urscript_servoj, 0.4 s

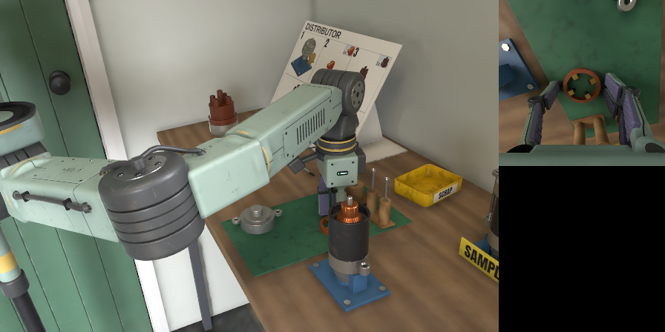R joints 58 100 -87 95 -80 92 -131, 750 -93 23, 0 0 -100, 21 98 0, 72. Torso joints 589. Base. Camera 457 -702 497, 20 86 -47, 96 -27 -9
servoj([1.0153, 1.7410, -1.5206, 1.6562, -1.3950, 1.6069, -2.2854])
rq_move(102)
set_torso([0.589])
set_base([0.000, 0.000, 0.0000])

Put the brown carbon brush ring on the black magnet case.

servoj([1.0129, 1.7406, -1.5216, 1.6523, -1.3952, 1.6072, -2.2869])
rq_move(198)
set_base([0.000, 0.000, -0.0001])
